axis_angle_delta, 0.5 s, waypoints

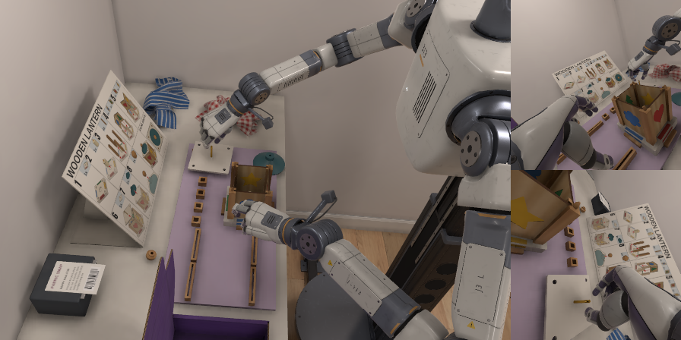R 574 -237 88, 25 -23 -94, 70 71 2, 13, tips 15 26 124, 15 65 125, 6 44 74, -10 40 66, -22 39 59. L 429 104 160, 17 -42 -89, -88 35 -33, 82, tips 15 2 124, 24 -95 125, 7 -95 125, -10 -40 66, -21 -39 60. Base. Camera 476 733 997, -3 -69 -72, -100 -4 8

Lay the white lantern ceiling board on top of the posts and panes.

right position: 0.0 0.0 -1.9; gripper: 1.4; thumb: 0.0 0.1 0.0; index: 0.0 0.2 0.0; middle: 0.0 -0.1 0.0; ring: -0.1 0.0 0.0; little: 0.0 0.0 0.0
left thumb: 0.0 0.0 0.0; index: 0.0 0.0 0.0; middle: 0.0 0.0 0.0; ring: 0.0 0.0 0.0; little: 0.0 0.0 0.0
base: 0.0 0.0 0.0
